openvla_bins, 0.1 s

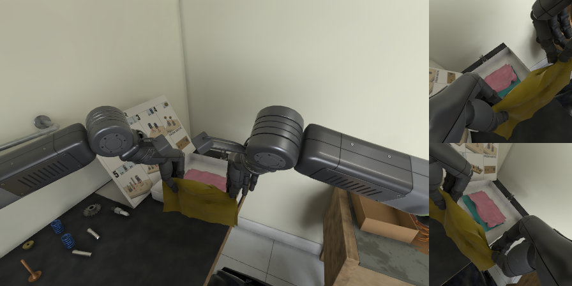R 43 113 460, -11 88 47, -5 -48 88, 0, tips 18 41 123, 23 54 127, 7 51 125, -13 47 121, -28 49 109. L -94 110 503, 15 90 42, -48 43 -76, 0, tips 13 -38 125, 20 -50 125, 2 -47 125, -12 -47 122, -28 -60 108. Base. Head 9 20. Camera 503, -2 -88 -48

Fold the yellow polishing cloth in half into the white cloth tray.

128 127 130 129 129 128 0 128 128 128 128 128 128 128 128 128 128 128 128 128 128 128 128 127 130 129 129 128 2 128 128 128 128 128 128 128 128 128 128 128 128 128 128 128 128 128 128 128 128
